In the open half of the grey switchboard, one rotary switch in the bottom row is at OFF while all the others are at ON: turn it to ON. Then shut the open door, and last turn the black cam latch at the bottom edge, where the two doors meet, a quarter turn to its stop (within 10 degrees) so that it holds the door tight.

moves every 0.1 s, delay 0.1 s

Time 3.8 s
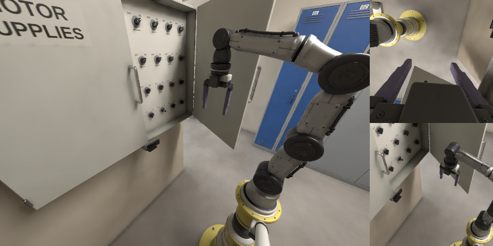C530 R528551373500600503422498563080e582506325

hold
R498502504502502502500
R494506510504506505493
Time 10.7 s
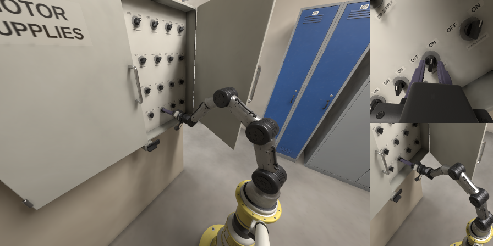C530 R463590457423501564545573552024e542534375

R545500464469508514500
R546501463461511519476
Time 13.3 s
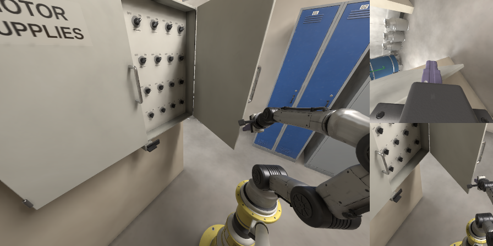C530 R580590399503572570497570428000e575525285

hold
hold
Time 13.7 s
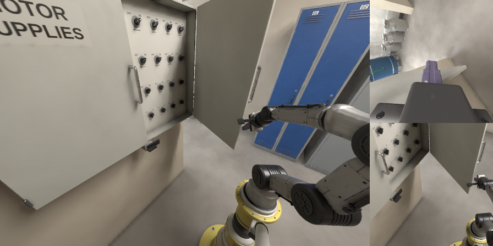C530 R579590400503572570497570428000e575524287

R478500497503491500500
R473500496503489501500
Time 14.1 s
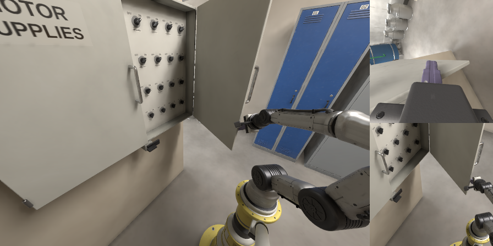C530 R569590399492568573507573432000e581526284

R453499486501480500500
R446500484500477500500
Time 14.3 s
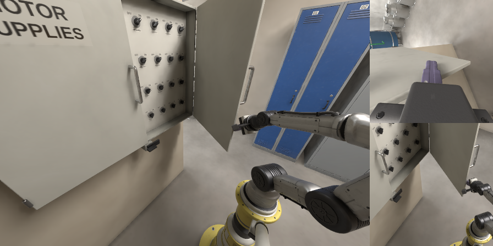C530 R560590396482567572517574435000e587527283

R442500486500476501500
R440500490500477501500
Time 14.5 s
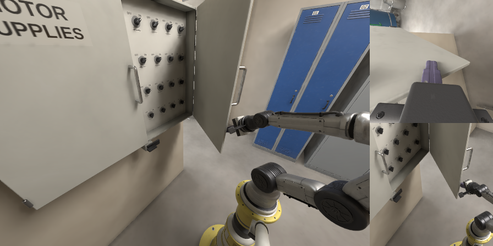C530 R544590392466567566531574440000e598526289

R439500494500480501500
R439501498500482501500
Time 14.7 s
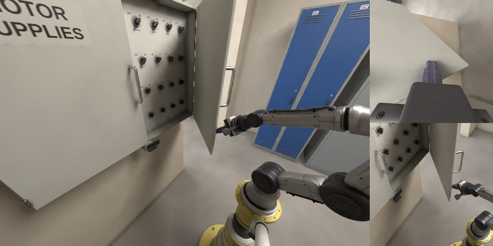C530 R531590391457567560540574446000e600523298

R440500503501484501500
R442500506501487502500
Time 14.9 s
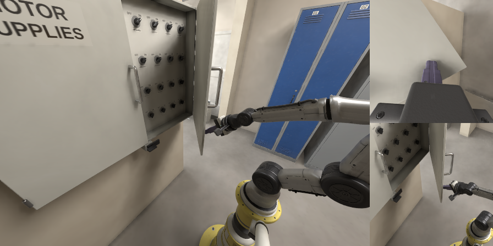C530 R518590391449567555546575452000e596519308

R442500509501489502500
R443500511501491502500
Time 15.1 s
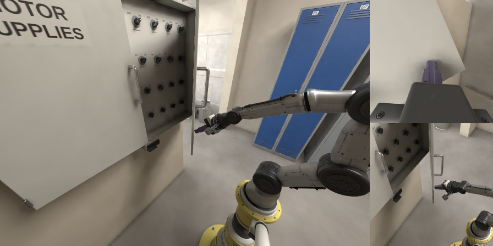C530 R509590393445566552548575455000e593518313

R444500513501493502500
R445500515501494502500
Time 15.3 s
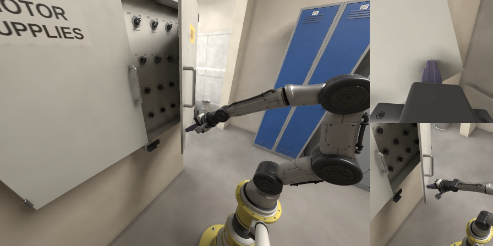C530 R494590396441565548550576459000e581516326

R445499517501495502500
R446500519501496502500
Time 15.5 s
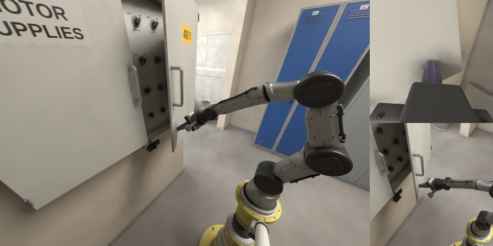C530 R485590399439564547551577461000e577515329

R448500521501497502500
R452500522501498502500
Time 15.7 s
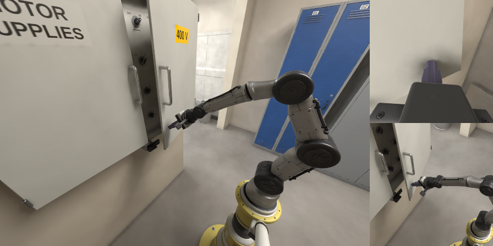C530 R470590405436563545551578463000e563517339

R460499521
R468500519501499501500
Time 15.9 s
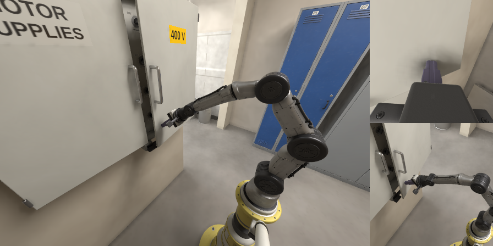C530 R462590408436562545551578464000e558518342

R474499517
R480500514501500501500
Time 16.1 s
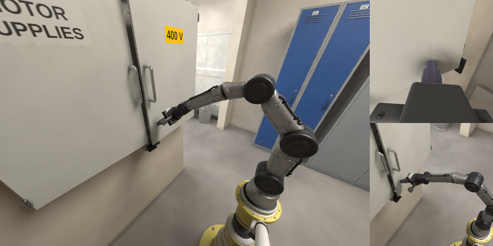C530 R455590413435562544551579465000e550521347

R484500512
R487499509501500501500
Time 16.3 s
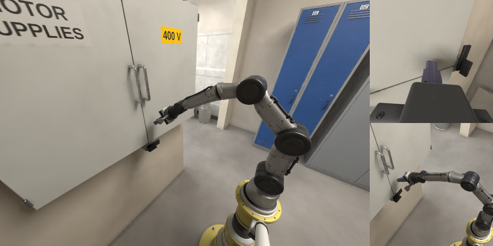C530 R452590415435561545550579465000e548521349

R492500506
R495500504
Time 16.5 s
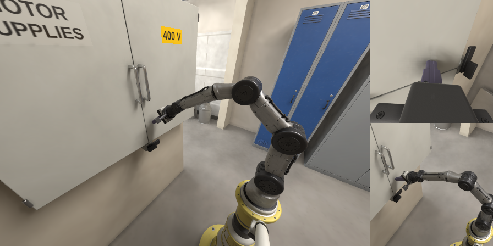C530 R449590417434561545550580466000e546522350

R497500503
hold
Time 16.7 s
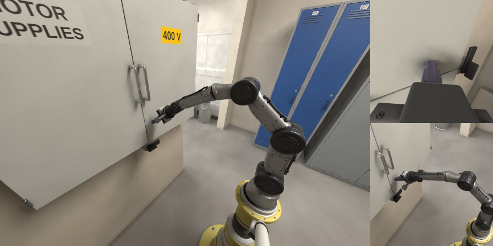C530 R448590417435561545550579466000e545523351

hold
R504502497501500502500
R510506491503500504510
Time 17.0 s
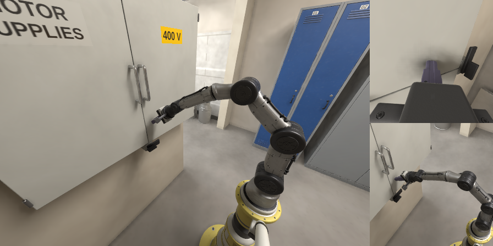C530 R449590416434560545549580466000e546523350

R519515481505499507500
R523524472507498511530
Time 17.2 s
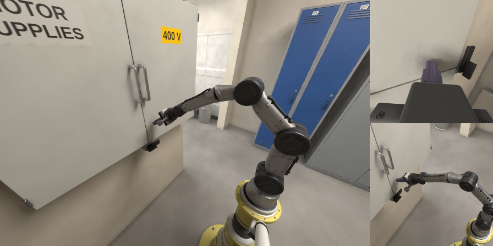C530 R452592414432556546547583469006e547522349

R519534471510499514500
R513541473512501515512
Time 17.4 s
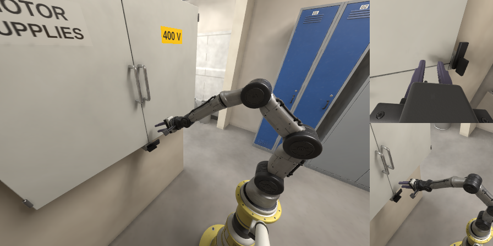C530 R458600406425543550536590476030e551525345

R506545477512503516500
R500546481512504516500e463550506
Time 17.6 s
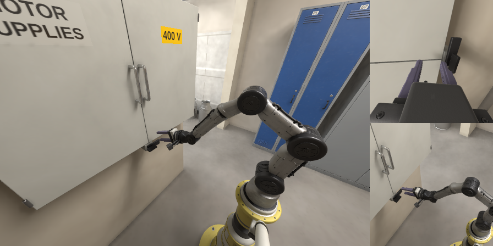C530 R459608402422533554528594482036e549528345

R494546486512504515500
R489543491510503514500
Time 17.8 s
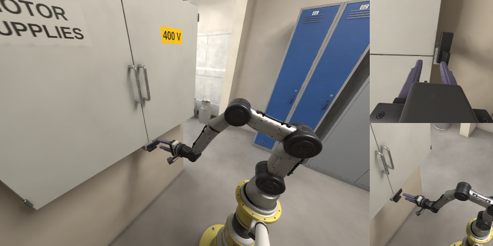C530 R458621397421515559513599493036e536546347

R483530501507502512500
R477515511504501509500
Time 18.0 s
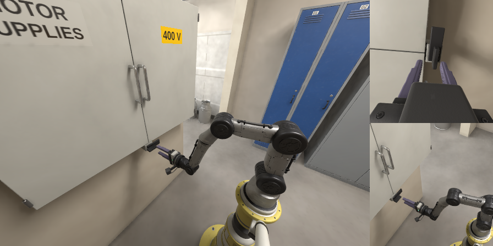C530 R454629397421504561504600498036e528558349

R477506516502501504500
R479501517501501501500
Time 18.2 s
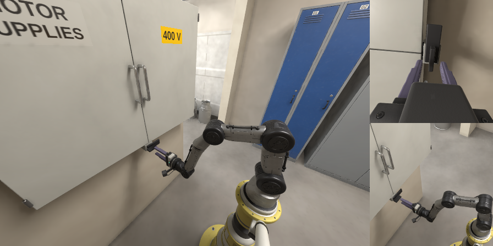C530 R450630400421500562500600500036e525561350

R483499514500501500500
R487500510500501500464
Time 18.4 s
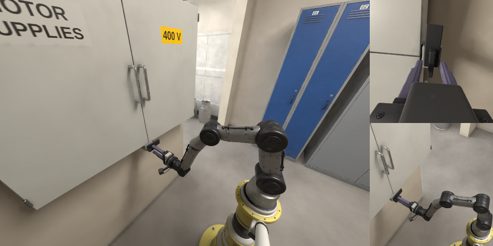C530 R446630403422499563500600500036e523564352

R493500506
hold
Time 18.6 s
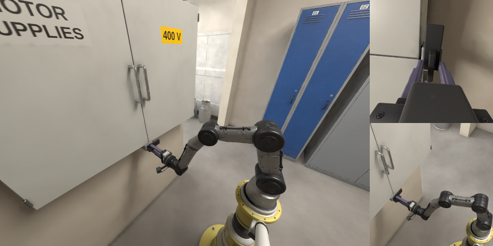C530 R443630405423499563499600500016e521565353

hold
R500500500
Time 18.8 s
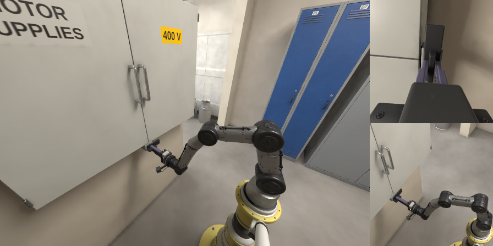C530 R443630405422500563500600500012e521565353

hold
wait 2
R500500500510500492500
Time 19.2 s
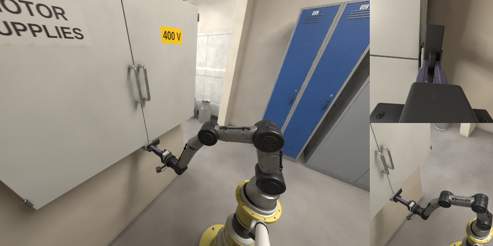C530 R443630405422500563500600500012e521565353

R500500500521500482500
R500500500530500475500
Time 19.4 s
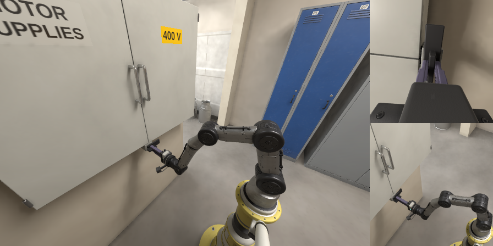C530 R443630405422500563509599511012e521565353

R500500500536500471500
R500500500538500469500
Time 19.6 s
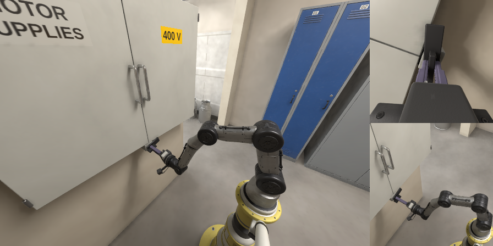C530 R443630405422500563523593528012e521564353

R500501500538500469500
R500501500537500469500
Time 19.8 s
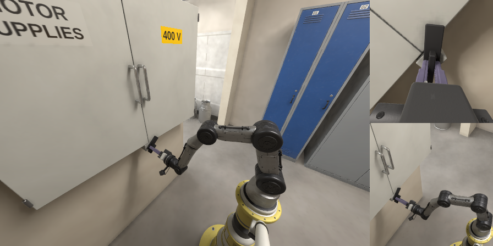C530 R443630405422500563547567558012e520564354

R500501500536500470500
R500501501531500475500
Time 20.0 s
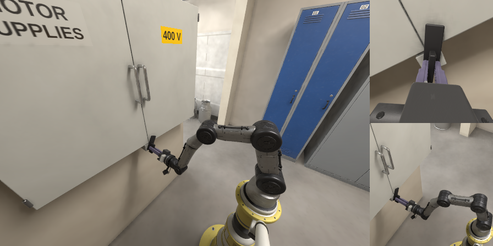C530 R443630405422500563559536572012e520564354

R500501501524500481500
R500501501513500489500
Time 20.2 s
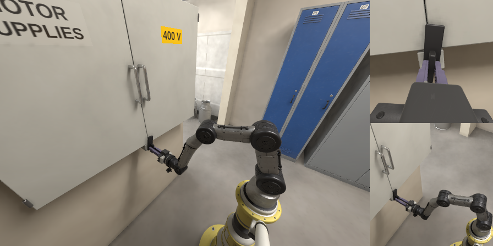C530 R443630405422500563562515577012e519563354

hold
R501501501501500499500
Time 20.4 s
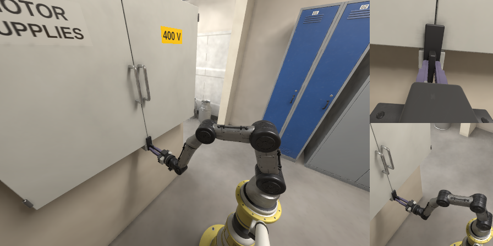C530 R443630405422500563563500578012e519563354

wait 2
R501501501500500499514
hold
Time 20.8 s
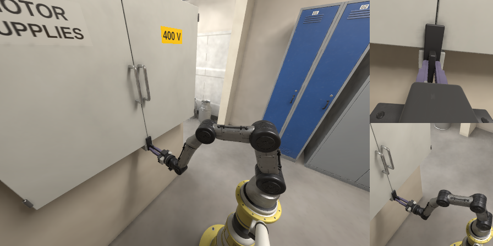C530 R443630405422500563563500578012e519563354

R500501501
hold
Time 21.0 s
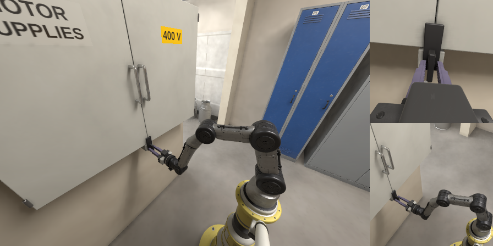C530 R443630405422500563563499578026e519563354

hold
hold
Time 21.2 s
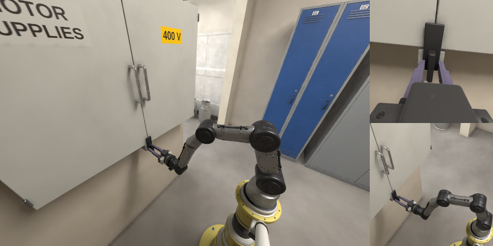C530 R443630405422501563563499578026e519563354

R506500495500500501524
R513500490
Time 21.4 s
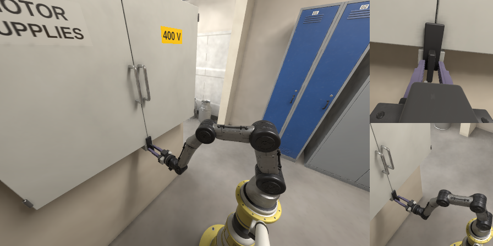C530 R443630405422500563563499578026e519563354

R522500482
R530499475
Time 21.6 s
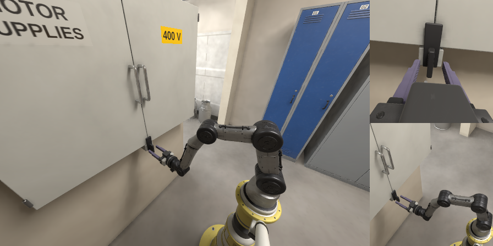C530 R449630401422500563563500578050e521562352

R534500472
R533500473
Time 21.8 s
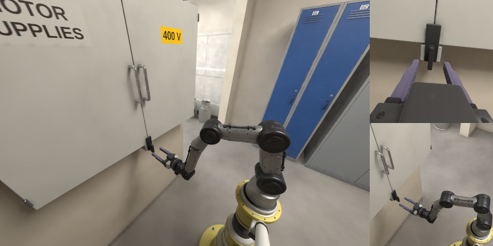C530 R457630395422500563563500578050e524560348

R525500479
R516500487
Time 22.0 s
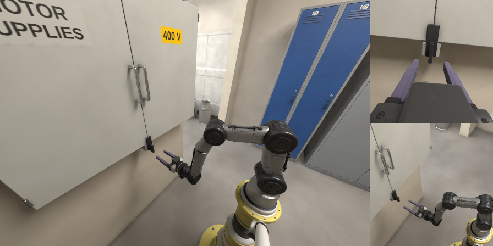C530 R462630390422500563563500578050e525559347

R508500494
hold
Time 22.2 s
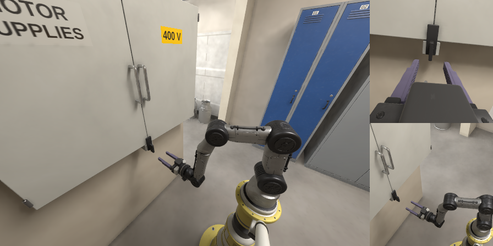C530 R465630388422500563563500578050e526559345

hold
hold
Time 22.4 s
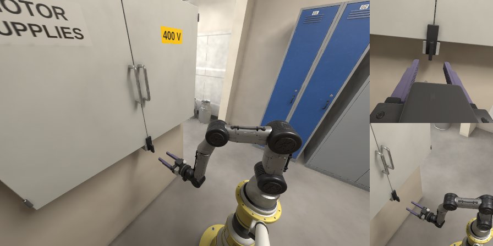C530 R465630388422500563563500578050e526559345

hold
hold
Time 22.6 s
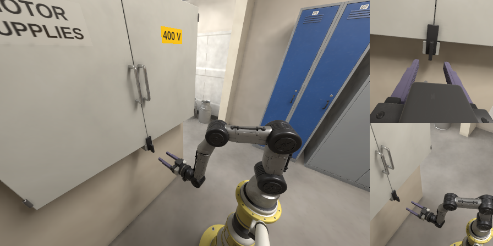C530 R465630388422500563563500578050e526559345

hold
hold
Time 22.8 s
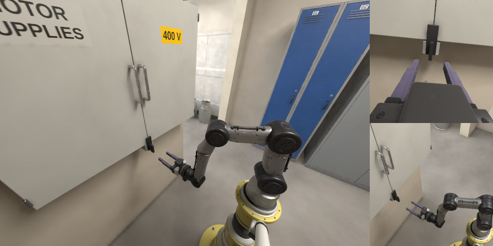C530 R465630388422500563563500578050e526559345

hold
hold
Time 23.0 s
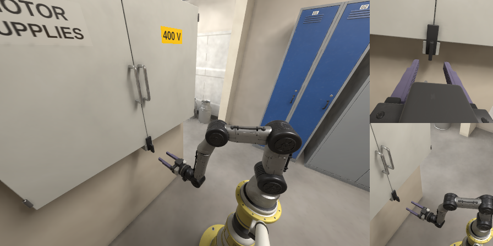C530 R465630388422500563563500578050e526559345

done
